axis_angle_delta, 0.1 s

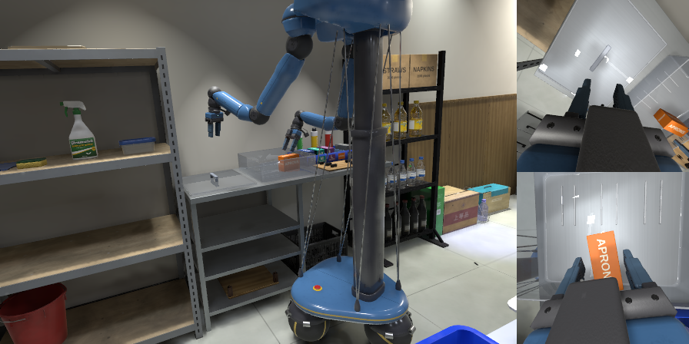R 484 -133 937, 10 49 -87, 98 -20 0, 69. L 641 299 1076, 17 2 -99, 14 -99 0, 42. Base. Camera -793 1299 1234, 72 -66 -22, -68 -72 -7

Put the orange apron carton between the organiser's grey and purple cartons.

right position: 0.1 0.0 -0.2; rotation: 0.80 -0.21 -0.56 0.1
left position: 0.0 0.0 0.0; rotation: 0.44 -0.90 0.06 0.1
base: 0.0 0.0 0.0
